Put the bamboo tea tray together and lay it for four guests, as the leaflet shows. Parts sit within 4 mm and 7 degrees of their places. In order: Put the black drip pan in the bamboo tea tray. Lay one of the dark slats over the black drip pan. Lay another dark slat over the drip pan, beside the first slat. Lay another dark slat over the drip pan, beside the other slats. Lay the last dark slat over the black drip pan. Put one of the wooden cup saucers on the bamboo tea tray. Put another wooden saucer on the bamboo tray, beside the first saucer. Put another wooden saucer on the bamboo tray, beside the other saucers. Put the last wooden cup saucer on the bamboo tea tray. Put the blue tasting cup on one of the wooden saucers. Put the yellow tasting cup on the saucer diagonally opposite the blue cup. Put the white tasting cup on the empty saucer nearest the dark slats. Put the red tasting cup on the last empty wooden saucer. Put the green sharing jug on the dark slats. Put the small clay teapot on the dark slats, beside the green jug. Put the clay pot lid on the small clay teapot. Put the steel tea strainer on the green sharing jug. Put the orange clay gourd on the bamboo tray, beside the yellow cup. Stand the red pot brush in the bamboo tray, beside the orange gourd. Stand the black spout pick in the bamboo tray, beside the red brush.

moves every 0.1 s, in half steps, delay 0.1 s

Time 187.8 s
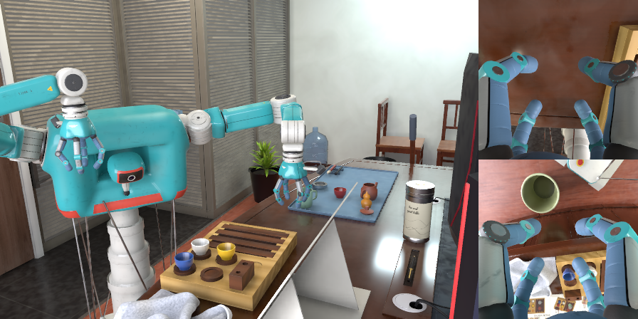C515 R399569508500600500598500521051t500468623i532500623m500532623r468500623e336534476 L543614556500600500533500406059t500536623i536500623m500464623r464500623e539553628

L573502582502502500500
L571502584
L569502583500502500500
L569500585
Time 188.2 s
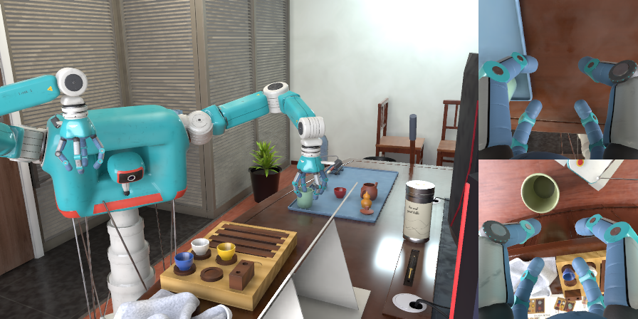C515 R399569508500600500598500521051t500468623i532500623m500532623r468500623e336534476 L559615574500600500532500405059t500536623i536500623m500464623r464500623e533544639

L567500585
L566502587500502498500
L564508586
L562514588500502500500
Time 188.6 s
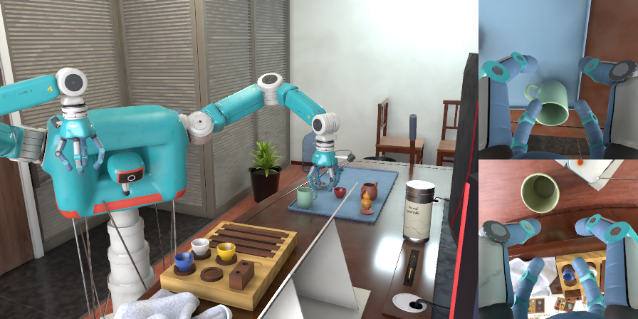C515 R399569508500600500598500521051t500468623i532500623m500532623r468500623e336534476 L574616592501600500531500405059t500536623i536500623m500464623r464500623e529538643

L560518588
L558520585
L550520577
L542516566500502500500
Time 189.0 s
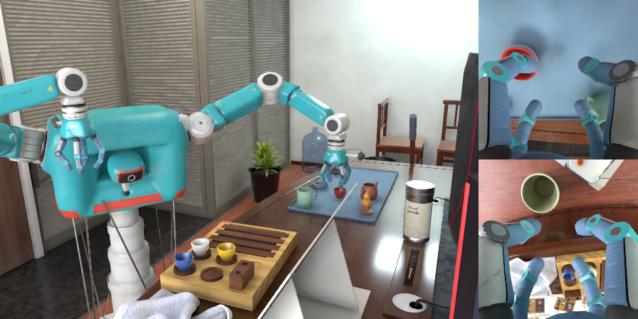C515 R399569508500600500598500521051t500468623i532500623m500532623r468500623e336534476 L585620609500600500531500405059t500536623i536500623m500464623r464500623e529538644

L528510544
L515504526
L506502511
hold
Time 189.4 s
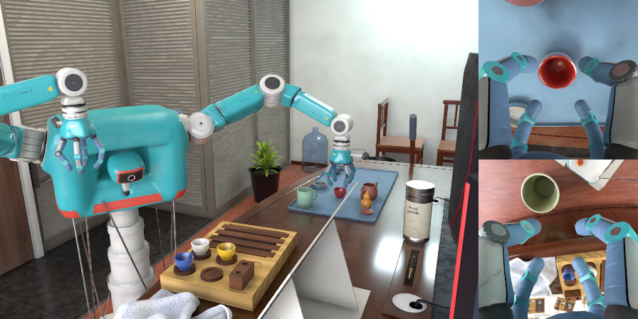C515 R399569508500600500598500521051t500468623i532500623m500532623r468500623e336534476 L591623617500600500530500405059t500536623i536500623m500464623r464500623e530541643

hold
hold
L500506500
L502518500
L502528500
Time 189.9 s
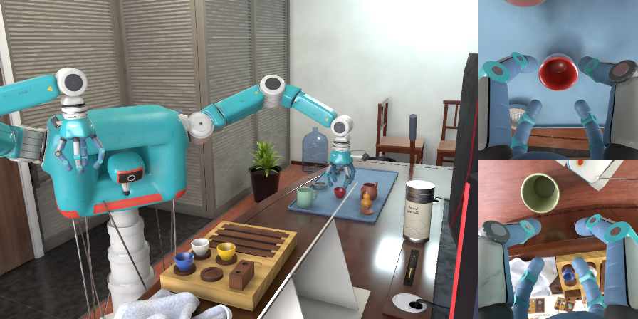C515 R399569508500600500598500521051t500468623i532500623m500532623r468500623e336534476 L591625617500600500530500405059t500536623i536500623m500464623r464500623e531542643

L500530500
L498524500
L500514500
L500506502
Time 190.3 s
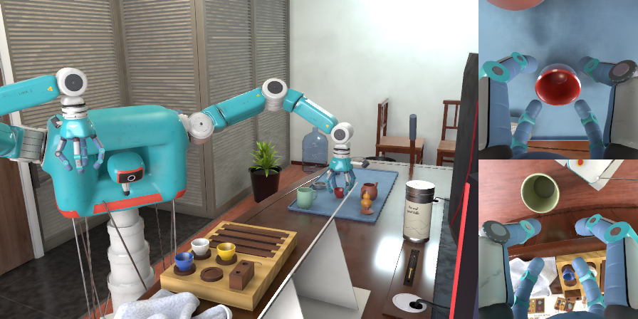C515 R399569508500600500598500521051t500468623i532500623m500532623r468500623e336534476 L591631617500600500530500405059t500536623i536500623m500464623r464500623e532544642

hold
hold
Lt500495500i495500500m500504501r503500501
Lt500487500i488500500m500511501r511500501
Li488500500m500512500r511500500
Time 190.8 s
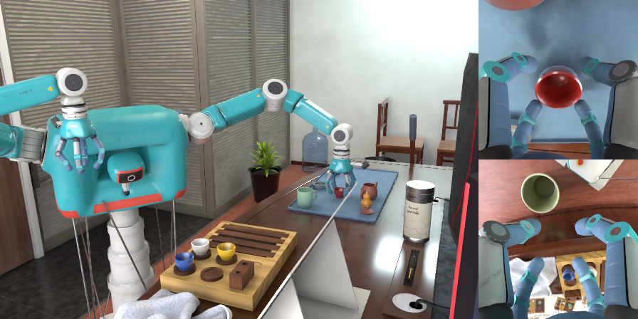C515 R399569508500600500598500521051t500468623i532500623m500532623r468500623e336534476 L591631617500600500530500405055t500533623i534500623m500465623r465500623e532545642

Lt500494500i494500500m500508500r511500500
Lm500501499
Lt500493497i491500497m500509497r507500497
L500498500t500488495i484500494m500517494r514500494
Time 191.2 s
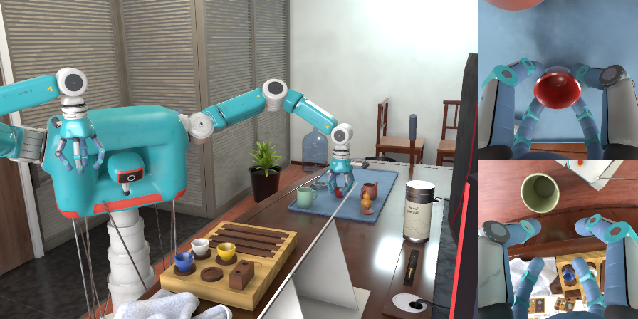C515 R399569508500600500598500521051t500468623i532500623m500532623r468500623e336534476 L591631617500600500530500405042t500526624i528500624m500471624r473500624e532545642

Lt500488495i483500493m500517494r514500494
Li484500494
hold
hold
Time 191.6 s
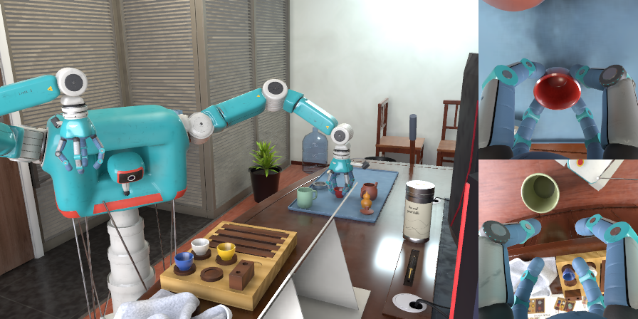C515 R399569508500600500598500521051t500468623i532500623m500532623r468500623e336534476 L591631617500600500530500405040t500525623i526500623m500472623r473500623e532545642

L497486504i484500494m500517494r515500495
L494474501
L480462480500502500500t500488495i483500493m500518493r516500494
L463458452
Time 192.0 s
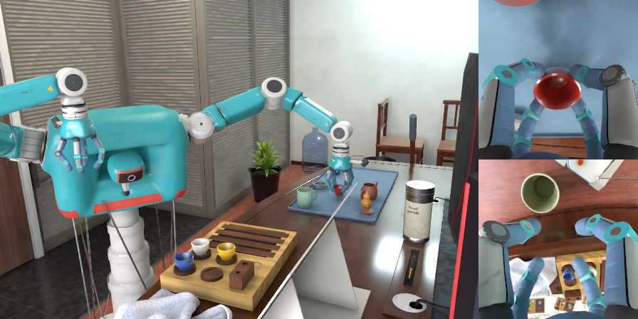C515 R399569508500600500598500521051t500468623i532500623m500532623r468500623e336534476 L589627615500600500529500404040t500525623i526500623m500472623r473500623e531541643

L450456433i482500493m500519493r516500493
L444456423t500487495r517500493e490486508
L442460421
L441466419i481500492m501520492
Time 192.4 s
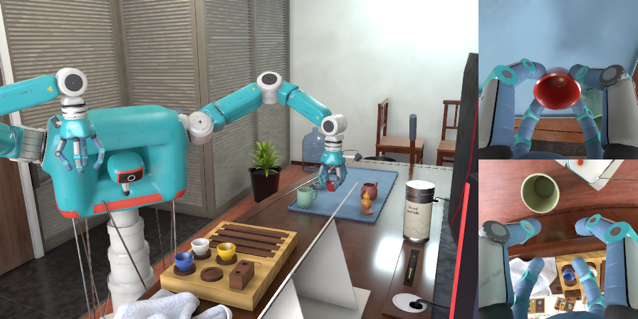C515 R399569508500600500598500521051t500468623i532500623m500532623r468500623e336535476 L577618599500600500529500404039t500525623i526500623m500472623r474500623e528538645

L439476418r518500493
L437484416500502500500t500486495
L438490414t500486494m501521491r518500492
L438492414i480500491m501521491r519500492
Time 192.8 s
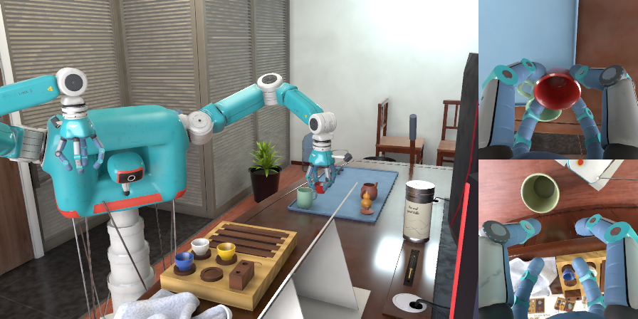C515 R399569508500600500598500521051t500468623i532500623m500532623r468500623e336534476 L564614581500600501528501404039t500525623i526500623m500472623r474500623e531540641

L438492414m501522491
L437492416t500485494i479500491m501522491
L437492416500502502500
L435492416
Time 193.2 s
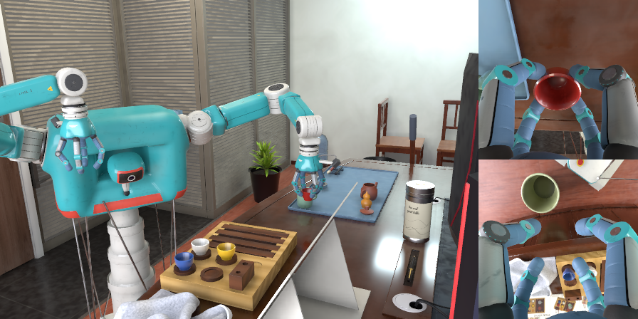C515 R399569508500600500598500521051t500468623i532500623m500532623r468500623e336534476 L550613562500600501527501404039t500524623i526500623m500472623r474500623e537550632

L437492416
L437492416
L435492416498502500500
L435490416e508528410
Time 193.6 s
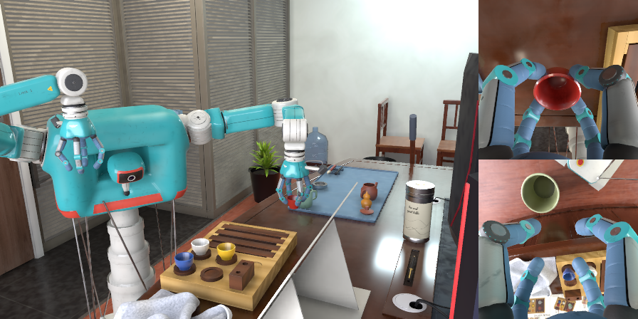C515 R399569508500600500598500521051t500468623i532500623m500532623r468500623e336534476 L536612543500600500527500404039t500524623i526500623m500472623r474500623e542560615

L435490416
L437492416500500498500
L437494416
L437492416500502500500
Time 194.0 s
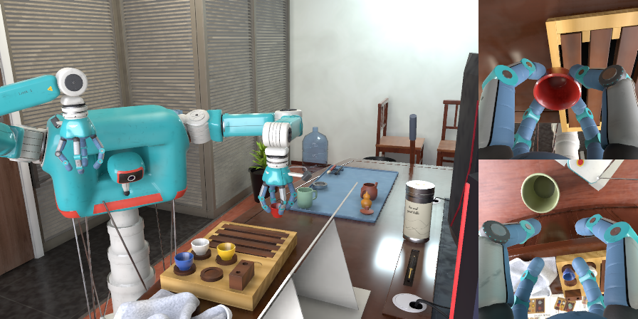C515 R399569508500600500598500521051t500468623i532500623m500532623r468500623e336534476 L523611525500600501526500404039t500524623i526500623m500472623r474500623e540565594

L435490418
L435490418
L435492418498502500500m501522491r520500492
L437492416m501522491
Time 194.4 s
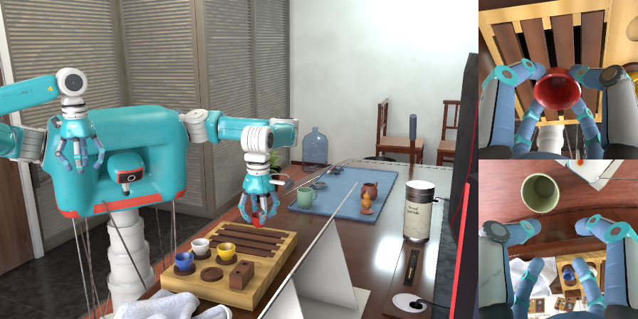C515 R399569508500600500598500521051t500468623i532500623m500532623r468500623e336534476 L509610506500600501525501403039t500524623i526500623m500472623r474500623e532567573

L437492416m501522491
L437494418m501522491
L437496418m501521491
L435496418498502500500m501521491
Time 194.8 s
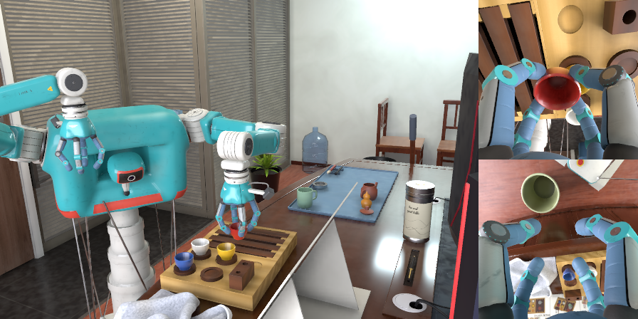C515 R399569508500600500598500521051t500468623i532500623m500532623r468500623e336534476 L495609487500600501525501403039t500524623i526500623m500472623r474500623e518566554

L437496418m501522491
L442502425m501522491
L459522449500500498500m502522491
L480542476m502521491
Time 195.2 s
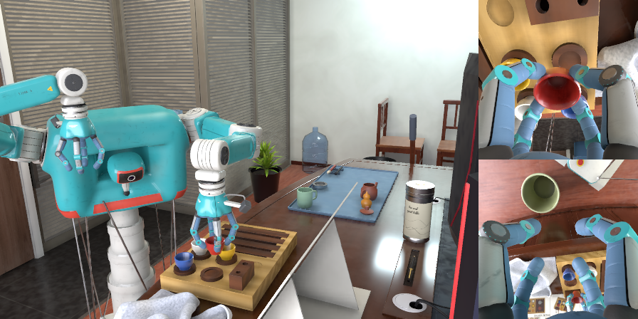C515 R399569507500600500598500521051t500468623i532500623m500532623r468500623e336534476 L483611471500600501524501403039t500524623i526500623m500472623r474500623e500565541

L495540493498500500500m502521491
L500524500m502522491
L502508502m502522491
Lm502522491
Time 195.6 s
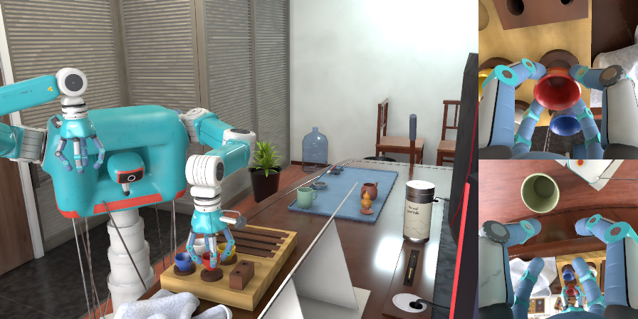C515 R399569508500600500598500521051t500468623i532500623m500532623r468500623e336534476 L482618470500600500524500403039t500524623i526500623m500472623r474500623e499568540

L500498502m502521491
Lm502521491
Lm502522491
L498500502m502522491
L498506502m502521491
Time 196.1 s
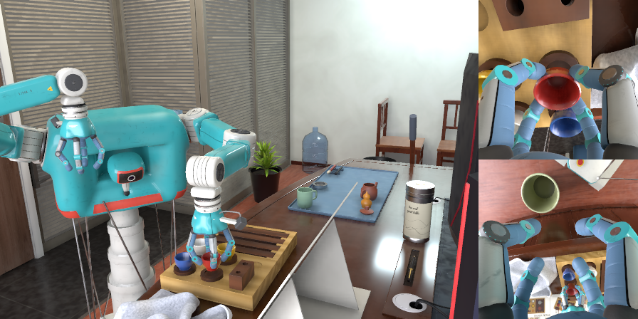C515 R399569508500600500598500521051t500468623i532500623m500532623r468500623e336534476 L482618470500600500524500403039t500524623i526500623m500472623r474500623e499568540

L496508499m502521491
L498508500m502521491
L500508502m502522491
L500506502m502522491
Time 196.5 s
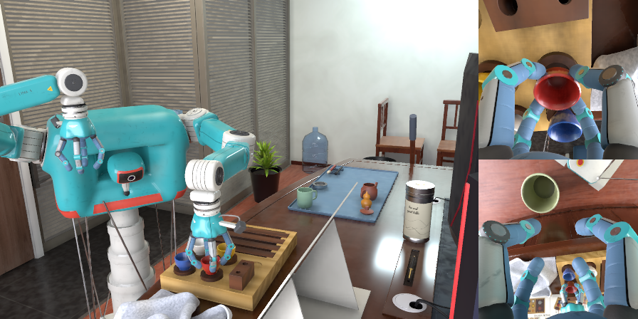C515 R399569507500600500598500521051t500468623i532500623m500532623r468500623e336534476 L482621470500600500524500403039t500524623i526500623m500472623r474500623e498570540

Lm502521491
Lt500492497i488500496m501512496r511500496
Lt500499500i499500500m500501500r501500500
Lt500501500i501500500m500499500r499500500
Lt500503500i502500500m500498500r498500500
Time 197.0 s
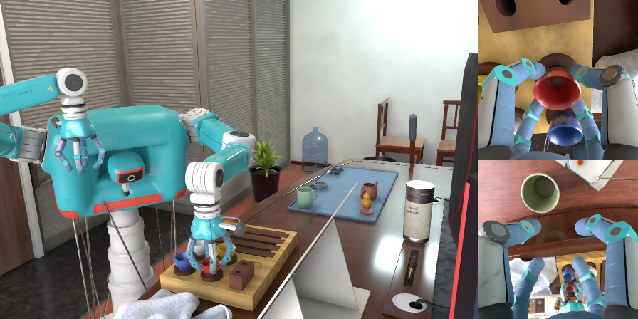C515 R399569508500600500598500521051t500468623i532500623m500532623r468500623e336534476 L482621470500600500524500403041t500526624i527500623m500471624r473500623e498570540

L500498502t500503500i503500500m500497500r497500500
Lt500508500i507500500m500493500r493500500
Lt500509500i508500500m500493500r492500500
Li506500500m500496500r494500500
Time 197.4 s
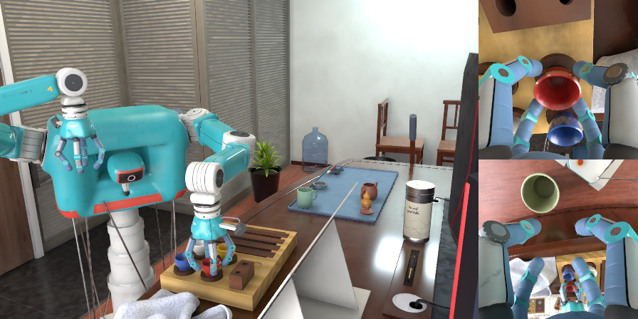C515 R399569508500600500598500521051t500468623i532500623m500532623r468500623e336534476 L482622470500600500524500403055t500533624i533500624m500465624r467500623e498570540

hold
hold
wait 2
L500482502
L501468504t500503500i503500500m500496500r497500500
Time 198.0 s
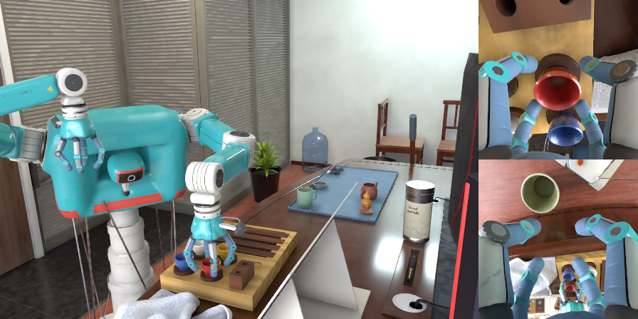C515 R399569508500600500598500521051t500468623i532500623m500532623r468500623e336534476 L482622470500600500524500403060t500537624i536500624m500464624r464500623e498570540

L509456518500502500500t500504500i504500500r496500500
L519456537500506500500
L536470564500508500500
L548490587502512500500
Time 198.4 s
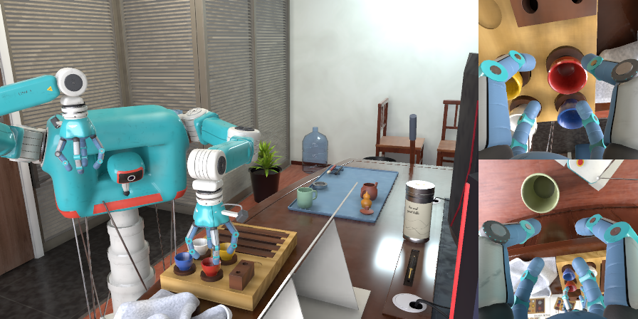C515 R399569507500600500598500521051t500468623i532500623m500532623r468500623e336534476 L485613476500600500521500402066t500540624i540500624m500461624r460500623e509567546

L554498597502512500500
L554498597500512502500
L554498597500514502500
L554498595502514500500
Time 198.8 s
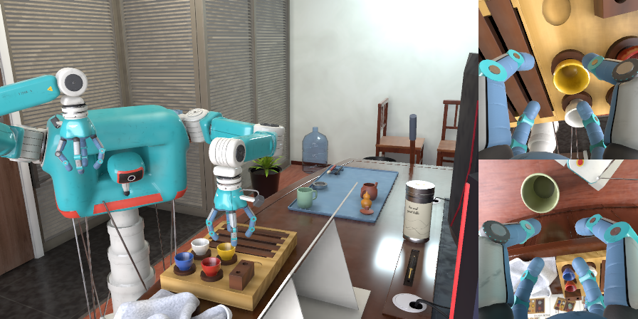C515 R399569507500600500598500521051t500468623i532500623m500532623r468500623e336535476 L497613496500600499512499401067t500540624i540500624m500460624r460500623e527568564

L552498594502512500500
L552500596502512500500
L554502597502514500500
L556500597500514500500
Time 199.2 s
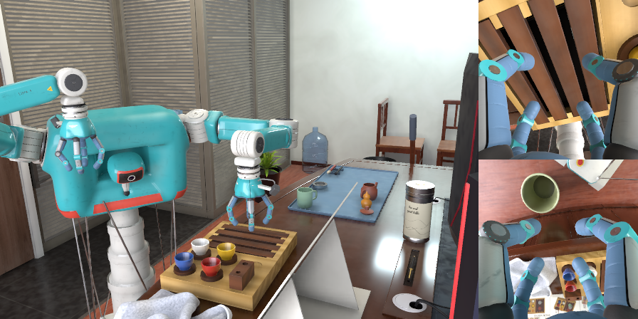C515 R399569508500600500598500521051t500468623i532500623m500532623r468500623e336535476 L509613517500600500502500400067t500540624i540500624m500460624r460500623e538567586

L554500597500512502500
L554500595500512502500
L554500597500514500500
L554500597500514500500
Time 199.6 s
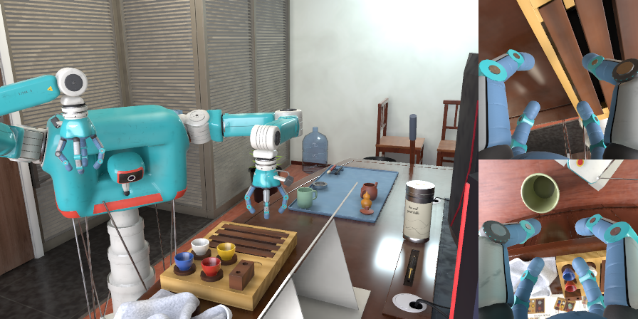C515 R399569508500600500598500521051t500468623i532500623m500532623r468500623e336535476 L521614538500600500492500400067t500540624i540500624m500460624r460500623e542561610

L554500597502512500500
L554500597502512500500
L554500597500512500500
L556500597500512500500
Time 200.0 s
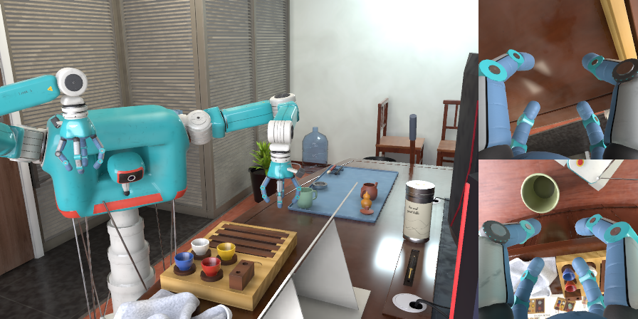C515 R399569508500600500598500521051t500468623i532500623m500532623r468500623e336535476 L533615559500600500482500402067t500540624i540500624m500460624r460500623e537549633

L556500597500514500500
L554500597500514500500
L554502597500512500500
L554502595500512500500
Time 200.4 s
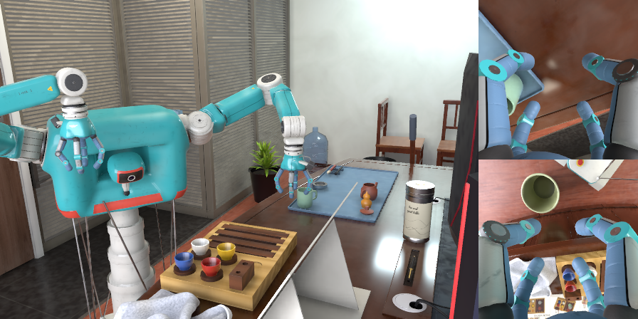C515 R399569508500600500598500521051t500468623i532500623m500532623r468500623e336535476 L545615580500600500473500404067t500540624i540500624m500460624r460500623e526534646

L548500587500512500500e463470529
L538500573500510500500
L524506544500506500500
L510510520502504500500
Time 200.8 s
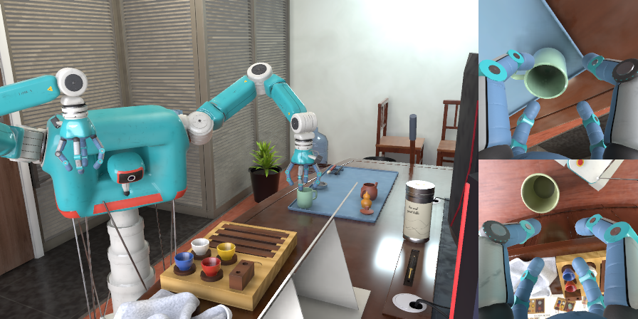C515 R399569508500600500598500521051t500468623i532500623m500532623r468500623e336535476 L555616597500600499466500406067t500540624i540500624m500460624r460500623e520529650

hold
L500500500
hold
hold
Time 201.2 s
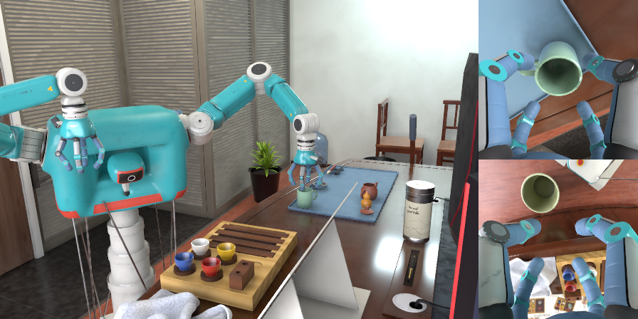C515 R399569508500600500598500521051t500468623i532500623m500532623r468500623e336535476 L555617598500600500464500407067t500540624i540500624m500460624r460500623e520529650

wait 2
L500508502498500500500
L500518502
L500528502
L498532502
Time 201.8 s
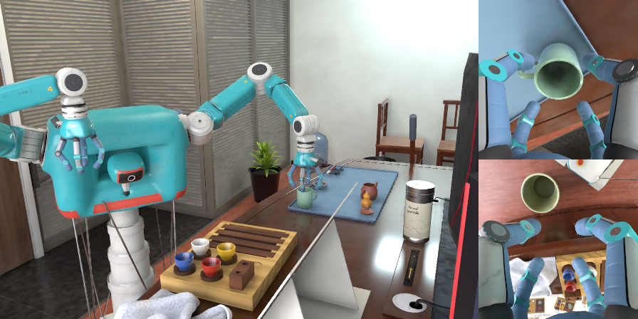C515 R399569508500600500598500521051t500468623i532500623m500532623r468500623e336535476 L556620598500600500464499407067t500540624i540500624m500460624r460500623e521530649

L498526502
L500516500
L500506500
hold
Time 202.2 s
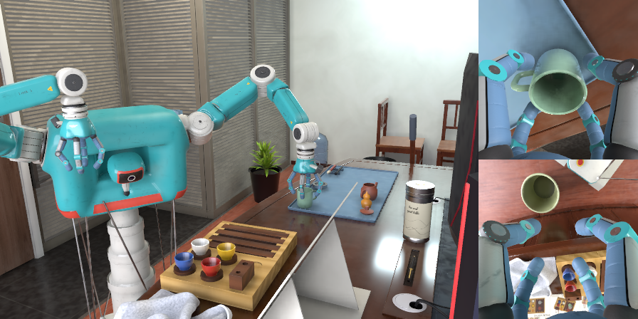C515 R399569508500600500598500521051t500468623i532500623m500532623r468500623e336535476 L555626598500600500465500406067t500540624i540500624m500460624r460500623e523532648

L500498502
Lt500491500i491500500m500509500r509500500
Lt500487500i488500500m500512500r512500500
Lt500493500i493500500m500506500r506500500
Lt500494498i491500498m500509498r508500498
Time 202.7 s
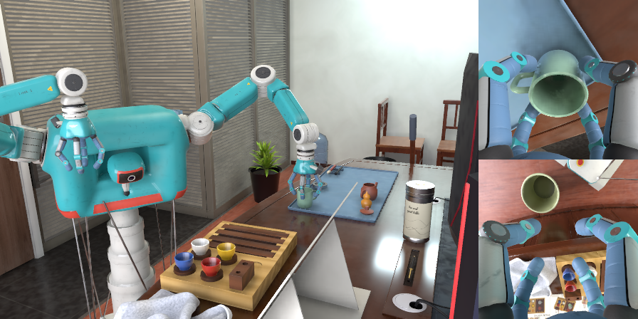C515 R399569508500600500598500521051t500468623i532500623m500532623r468500623e336535476 L555626599500600500465500407052t500532624i533500624m500467624r467500624e523532648

Lt500491496i486500495m500516494r515500495
Lt500485494i479500492m500522491r522500492
Lt500486495m500521492
Li481500493r520500493
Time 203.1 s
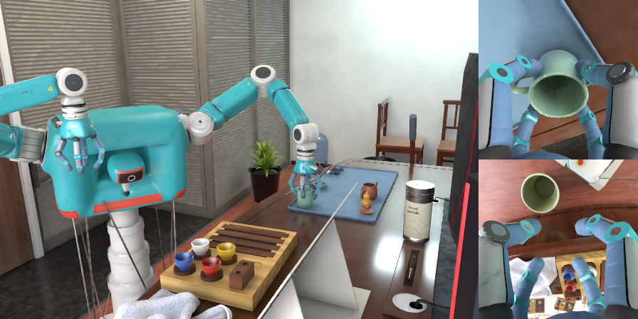C515 R399569508500600500598500521051t500468623i532500623m500532623r468500623e336535476 L555626599500600500465500407049t500531623i531500623m500469623r469500623e523532648

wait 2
L498482502
L496468499
L489464475500494498500
L480466445500486498500
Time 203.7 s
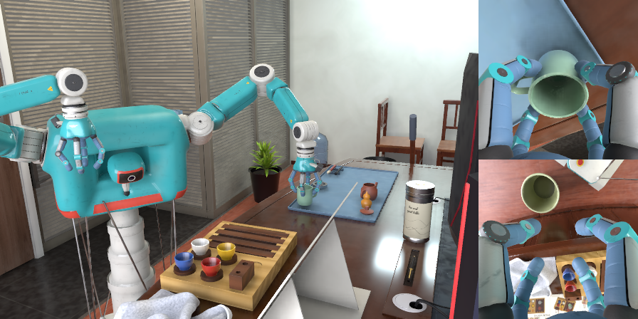C515 R399569508500600500598500521051t500468623i532500623m500532623r468500623e336535476 L555623598500600500464500407049t500531623i531500623m500469623r469500623e522530649

L470472418500482500500
L462478405500478500500
L455482401500478500500
L450482402500478500500
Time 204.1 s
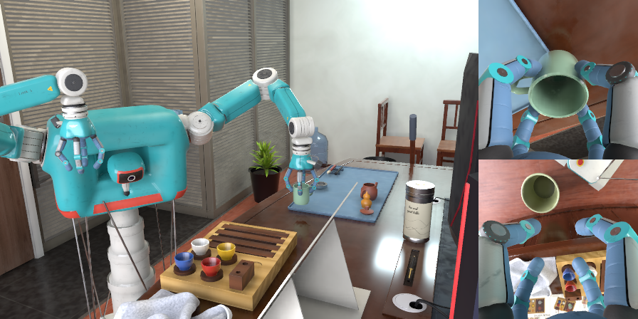C515 R399569508500600500598500521051t500468623i532500623m500532623r468500623e336535476 L548617580501600500479500402049t500531623i531500623m500469623r469500623e530538643

L446482405500476500500
L441482409500476500500
L436484412500476500500
L432486413498476500500e528552410
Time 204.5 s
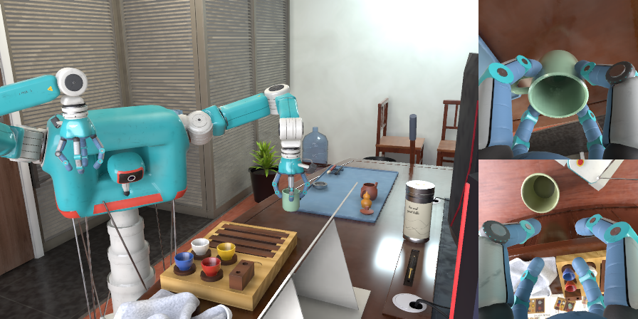C515 R399569508500600500598500521051t500468623i532500623m500532623r468500623e336535476 L536614559500600501496501400049t500531623i531500623m500469623r469500623e539553628

L427490418498478500500
L422494421500478500500
L419498427500476500500
L414498430500476500500
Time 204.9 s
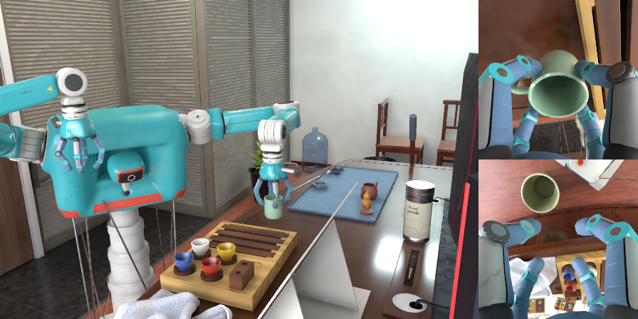C515 R399569508500600500598500520051t500468623i532500623m500532623r468500623e336534476 L519612541500600500513500401049t500531623i531500623m500469623r469500623e542563606

L409496435500476500500
L410496439498476500500
L417498449498480500500
L430500461500482500500
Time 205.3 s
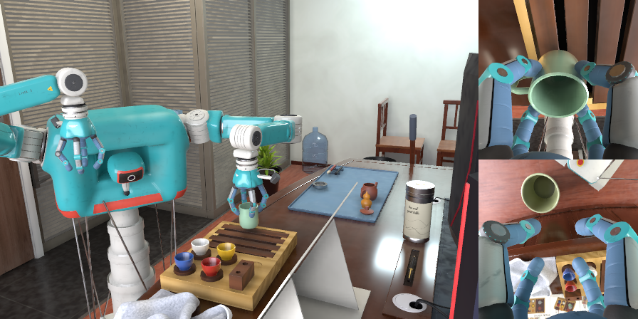C515 R399569507500600500598500521051t500468623i532500623m500532623r468500623e336534476 L500613527500600500530500405049t500531623i531500623m500469623r469500623e538568585

L455504479
L482508490500496502500
L496504499
L498500502
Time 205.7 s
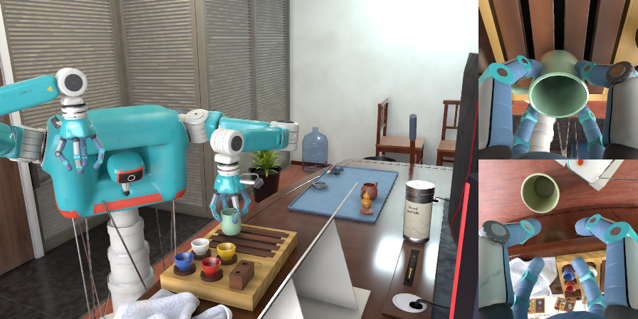C515 R399569508500600500598500521051t500468623i532500623m500532623r468500623e336534476 L492614522500600501537501407049t500531623i531500623m500469623r469500623e535570579

hold
hold
hold
L502502502
L502506502498500500500
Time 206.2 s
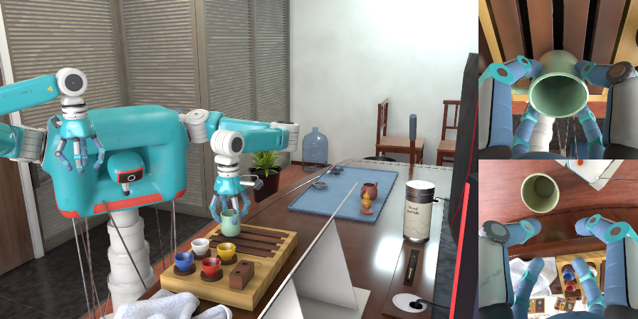C515 R399569508500600500598500521051t500468623i532500623m500532623r468500623e336534476 L492614522500600500537500407049t500531623i531500623m500469623r469500623e535570579

L500508502
L500508502
L500506502
L500502502
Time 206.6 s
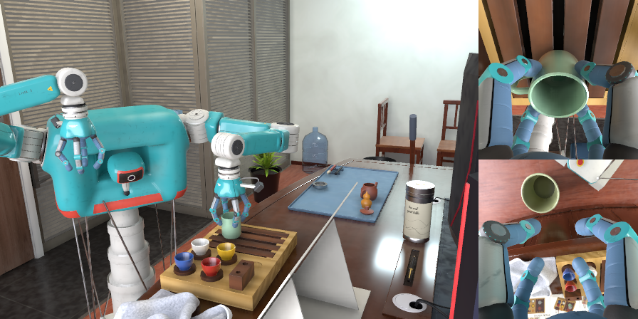C515 R399569507500600500598500521051t500468623i532500623m500532623r468500623e336534476 L492617522500600500537500407049t500531623i531500623m500469623r469500623e535572579

Lt500491498i486501496m499514496r514501496
Lt500497499i496500499m500504499r504500499
Lt500501500i501500500m500499500r499500500
Lt500502500i502500500m500498500r498500500
Lt500503500i503500500m500497500r497500500
Lt500504500i505500500m500496500r496500500
Lt500507500i507500500m500493500r493500500
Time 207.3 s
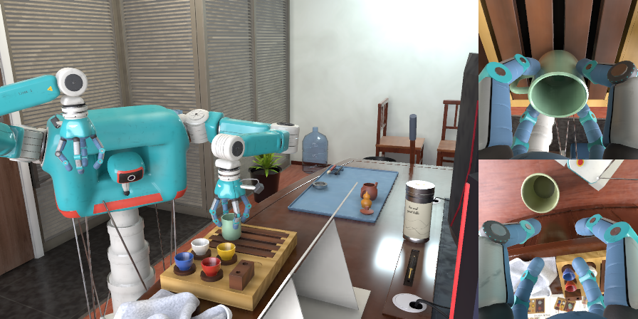C515 R399569508500600500598500521051t500468623i532500623m500532623r468500623e336534476 L492617522500600500537500407055t500534623i534500623m500466623r466500623e535572580

hold
hold
hold
hold
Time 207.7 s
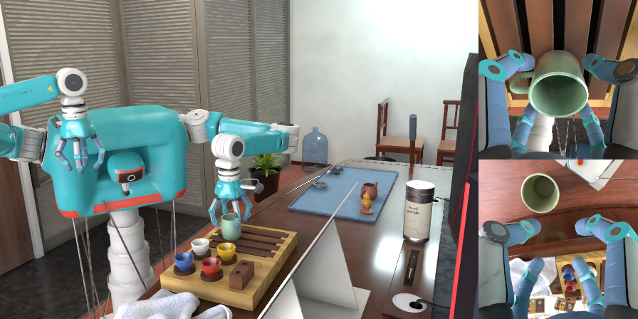C515 R399569508500600500598500521051t500468623i532500623m500532623r468500623e336534476 L492617522500600500537500407067t500540623i540500623m500460623r460500623e535572580

Li501500500
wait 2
L500486502
L500474502
L500458502
L500450502
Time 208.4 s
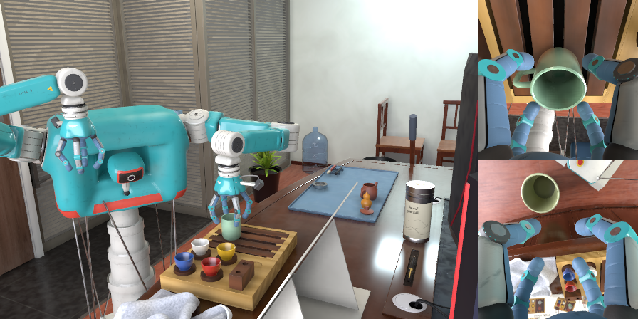C515 R399569508500600500598500521051t500468623i532500623m500532623r468500623e336534476 L492614522500600500536500407067t500540623i540500623m500460623r460500623e535571579

L500458500
L500472500
L500486502
hold
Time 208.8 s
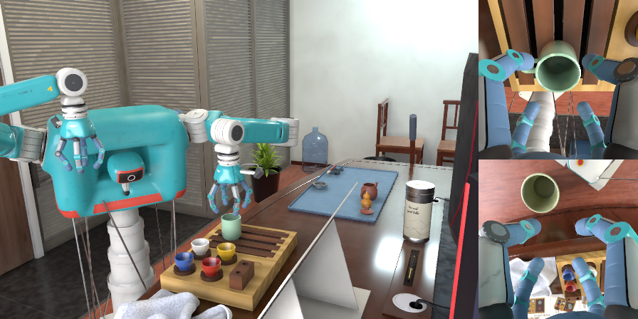C515 R399569508500600500598500521051t500468623i532500623m500532623r468500623e336534476 L493606522500600500537500407067t500540623i540500623m500460623r460500623e535566579

hold
hold
B499500494
B498500483
L498496502 B497500469
